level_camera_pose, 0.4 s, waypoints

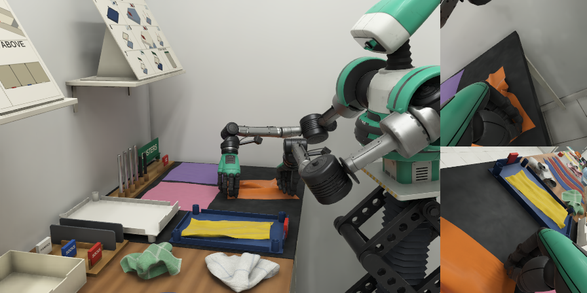R 46 539 1444, 0 100 3, -2 3 -100, 0, tips 14 47 122, 22 53 126, 4 49 125, -13 47 122, -28 49 110. L 250 533 1441, 0 100 3, -1 3 -100, 0, tips 14 -41 124, 21 -52 125, 3 -51 125, -13 -54 122, -27 -54 109. Base. Camera 556, 0 25 97, 100 0 0
R511635611500600503498503400000t500500500i500500500m500500500r500500500l500500500 L562633610500600503499503400000t500500500i500500500m500500500r500500500l500500500 B500500500

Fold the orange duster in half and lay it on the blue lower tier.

R511633611500600503498503400000t502508497i498491497m501497499 L562633610501600502499502400011t501506500i500493500m501491500r500494500l500494500
